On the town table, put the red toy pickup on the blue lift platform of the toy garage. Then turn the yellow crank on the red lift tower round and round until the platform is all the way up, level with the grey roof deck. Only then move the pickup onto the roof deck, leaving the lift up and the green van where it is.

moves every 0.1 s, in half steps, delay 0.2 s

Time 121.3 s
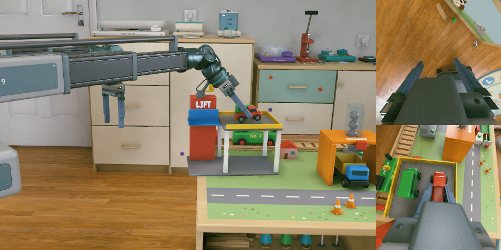C515 R551577575563578503505500400029e494528554 L435591596500600500567500426080e416528580

R498510499499500513500
hold
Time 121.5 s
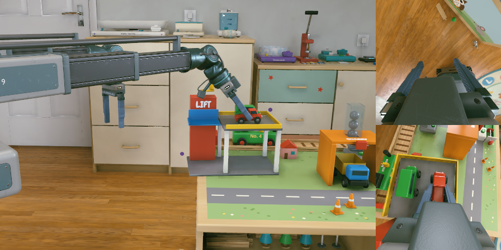C515 R551579575559581503505500400029e496528554 L435591596500600500567500426080e416528580

R498498499
hold
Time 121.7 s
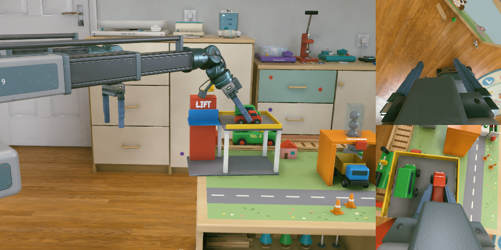C515 R551580575556582503505500400029e498528554 L435591596500600500567500426080e416528580

hold
hold
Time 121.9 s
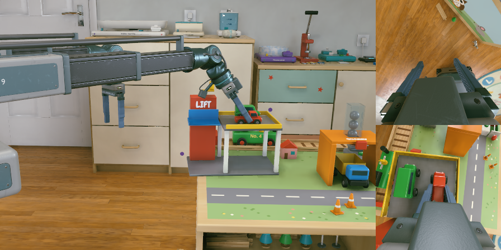C515 R551580575556582503505500400029e498528554 L435591596500600500567500426080e416528580

hold
hold
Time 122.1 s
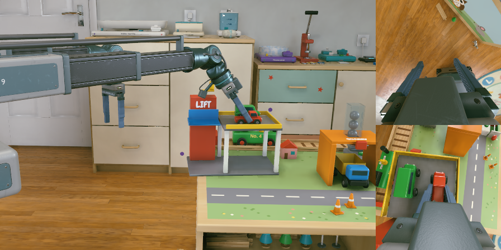C515 R551580575557582503505500400029e498528554 L435591596500600500567500426080e416528580

hold
R500496500500500500517
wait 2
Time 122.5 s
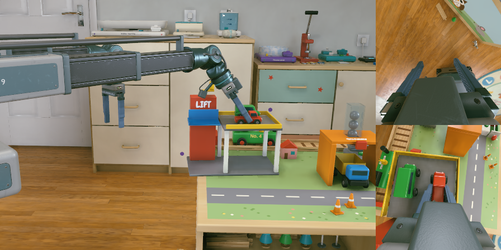C515 R551580575557582503505500400029e498528554 L435591596500600500567500426080e416528580

R498496499
hold
